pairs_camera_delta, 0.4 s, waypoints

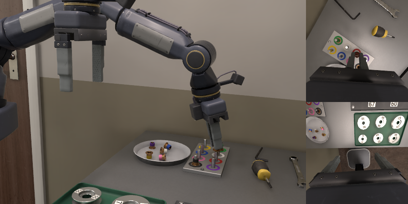R -130 -42 574, -3 97 22, -27 20 -94, 110. L 160 103 774, 23 94 25, 17 22 -96, 13. Camera 327, 3 -97 -22

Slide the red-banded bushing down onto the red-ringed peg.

R: position x=+0 y=+0 z=+0 | L: position x=+0 y=+4 z=+1 rotation rx=+0.5 ry=-0.1 rz=+0.5 grip=-13
